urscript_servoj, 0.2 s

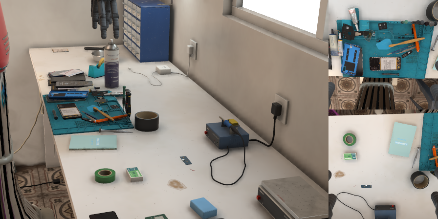R joints 0 125 8 102 -55 86 104, 400 -472 415, 0 0 -100, 0 100 0, 126, tips 18 -74 147, 18 74 147, -18 74 147, -18 -74 147. L joints 110 9 -85 85 -74 98 -12, 470 -41 371, 0 0 -100, 0 -100 0, 126, tips 18 74 147, 18 -74 147, -18 -74 147, -18 74 147. Torso joints 442. Camera 96 -2028 735, 29 89 -34, 95 -30 3
servoj([-0.0029, 2.1880, 0.1369, 1.7780, -0.9545, 1.5054, 1.8195]) # right
rq_move(0) # right
set_thumb([0.018, -0.074, 0.147]) # right
set_index([0.018, 0.074, 0.147]) # right
set_middle([-0.018, 0.074, 0.147]) # right
set_ring([-0.018, -0.074, 0.147]) # right
servoj([1.9141, 0.1586, -1.4907, 1.4866, -1.2935, 1.7161, -0.2107]) # left
rq_move(0) # left
set_thumb([0.018, 0.074, 0.147]) # left
set_index([0.018, -0.074, 0.147]) # left
set_middle([-0.018, -0.074, 0.147]) # left
set_ring([-0.018, 0.074, 0.147]) # left
set_torso([0.442])

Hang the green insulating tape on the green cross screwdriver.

servoj([-0.0013, 2.1874, 0.1353, 1.7797, -0.9549, 1.5056, 1.8199]) # right
servoj([1.9136, 0.1590, -1.4907, 1.4885, -1.2930, 1.7158, -0.2091]) # left
